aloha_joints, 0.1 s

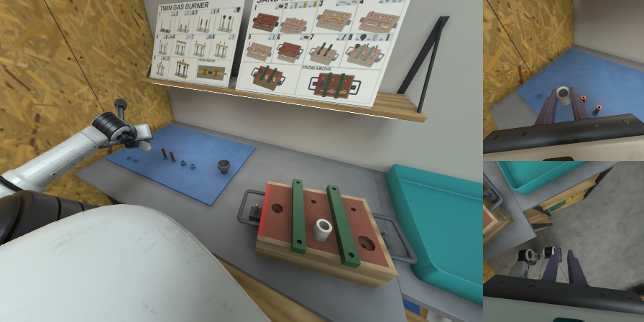R joints 124 72 -99 125 -68 103 -110, 330 -300 198, 0 0 -100, -26 -97 0, 20. L joints 120 130 -107 115 -145 69 53, 259 767 131, 35 72 -60, 90 -44 0, 30. Torso joints 296. Base. Head 45 38. Camera 131 61 478, 56 55 -61, 70 -71 0
[2.086, 2.275, -1.866, 2.001, -2.535, 1.198, 0.918, 0.24, 2.165, 1.250, -1.729, 2.183, -1.178, 1.790, -1.917, 0.16, 0.296, 0.000, 0.000, 0.000, 0.779, 0.660]

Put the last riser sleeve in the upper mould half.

[2.061, 2.271, -1.765, 2.095, -2.338, 1.283, 0.786, 0.00, 2.164, 1.251, -1.729, 2.184, -1.180, 1.788, -1.917, 0.16, 0.297, 0.000, 0.000, 0.000, 0.778, 0.660]
